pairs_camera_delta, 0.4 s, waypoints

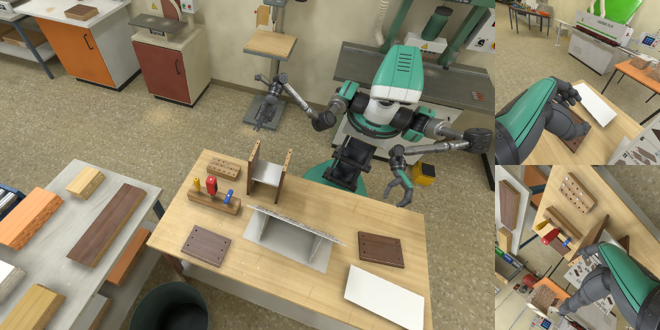R 52 -206 1152, -35 75 -56, -17 53 83, 96, tips 15 -13 123, 24 106 124, 6 106 125, -10 40 66, -21 39 60. L 625 152 1077, -56 82 9, -70 -53 48, 42, tips 15 -18 124, 21 -75 126, 3 -75 125, -13 -76 122, -28 -78 109. Base. Camera 1209, 3 -60 -80

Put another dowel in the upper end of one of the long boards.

R: position x=-1 y=+1 z=+0 rotation rx=+0.0 ry=+0.0 rz=-0.1 thumb thumb_x=+0 thumb_y=+0 thumb_z=+0 index index_x=+0 index_y=+0 index_z=+0 middle middle_x=+0 middle_y=+0 middle_z=+0 ring ring_x=+0 ring_y=+0 ring_z=+0 little little_x=+1 little_y=+0 little_z=+0 | L: position x=-1 y=+0 z=+0 rotation rx=+0.0 ry=+0.0 rz=-0.1 grip=+1 thumb thumb_x=+0 thumb_y=+1 thumb_z=+0 index index_x=+0 index_y=+0 index_z=+0 middle middle_x=+0 middle_y=-1 middle_z=+0 ring ring_x=+0 ring_y=+1 ring_z=+0 little little_x=+0 little_y=+1 little_z=+0 | base forward=+48 left=-99 turn_left=+0.1
